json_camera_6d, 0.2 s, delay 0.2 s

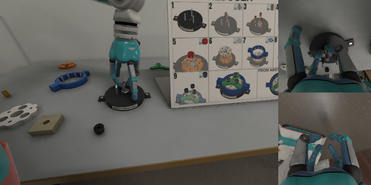R 209 754 -103, -1 83 55, -87 26 -41, 30, tips 0 -22 123, 21 0 123, 0 22 123, -21 0 123. L -46 -27 321, -10 85 52, 89 -17 43, 6, tips 0 8 122, 76 0 122, 0 -11 124, -76 0 121. Base. Head 34 34. Camera 1015, 0 -82 -57
{"right": {"position": [0.209, 0.754, -0.103], "rotation": [0.487, 0.488, -0.724, -0.873, 0.264, -0.409], "gripper": 0.030, "thumb": [0.000, -0.022, 0.123], "index": [0.021, 0.000, 0.123], "middle": [0.000, 0.022, 0.123], "ring": [-0.021, 0.000, 0.123]}, "left": {"position": [-0.046, -0.027, 0.321], "rotation": [-0.452, -0.507, 0.733, 0.886, -0.165, 0.432], "gripper": 0.006, "thumb": [0.000, 0.008, 0.122], "index": [0.076, 0.000, 0.122], "middle": [0.000, -0.011, 0.124], "ring": [-0.076, 0.000, 0.121]}, "base": [0.000, 0.000, 0.000], "head": [0.600, 0.601]}

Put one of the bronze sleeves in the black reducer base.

{"right": {"position": [0.209, 0.754, -0.103], "rotation": [0.487, 0.488, -0.724, -0.873, 0.264, -0.409], "gripper": 0.030, "thumb": [0.000, -0.022, 0.123], "index": [0.021, 0.000, 0.123], "middle": [0.000, 0.021, 0.124], "ring": [-0.021, 0.000, 0.123]}, "left": {"position": [-0.046, -0.027, 0.320], "rotation": [-0.452, -0.508, 0.734, 0.887, -0.166, 0.432], "gripper": 0.006, "thumb": [0.000, 0.009, 0.122], "index": [0.076, 0.000, 0.122], "middle": [0.000, -0.011, 0.124], "ring": [-0.075, 0.000, 0.122]}, "base": [0.000, 0.000, 0.000], "head": [0.598, 0.601]}
